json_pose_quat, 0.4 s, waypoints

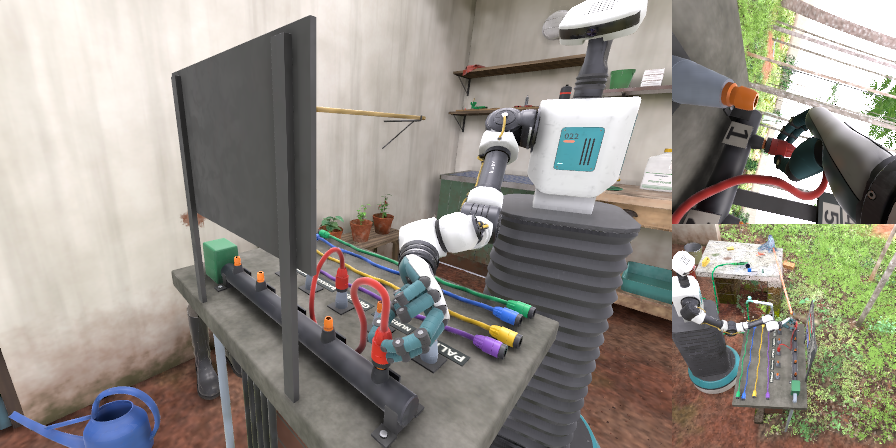R 773 -220 99, 84 -38 -38, 46 88 14, 19, tips 13 32 123, 22 66 125, 5 65 124, -11 43 56, -22 41 51. Base. Camera 1090 -98 358, -81 -51 -29, -54 84 2
{"arm": {"position": [0.773, -0.220, 0.099], "rotation": [0.551, 0.236, 0.797, -0.076], "gripper": 0.019, "thumb": [0.013, 0.032, 0.123], "index": [0.022, 0.066, 0.125], "middle": [0.005, 0.065, 0.124], "ring": [-0.011, 0.043, 0.056], "little": [-0.022, 0.041, 0.051]}, "base": [0.000, 0.000, 0.000]}

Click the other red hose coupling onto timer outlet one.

{"arm": {"position": [0.768, -0.224, 0.071], "rotation": [0.551, 0.253, 0.794, -0.046], "gripper": 0.004, "thumb": [0.019, 0.062, 0.110], "index": [0.022, 0.049, 0.120], "middle": [0.005, 0.050, 0.118]}}
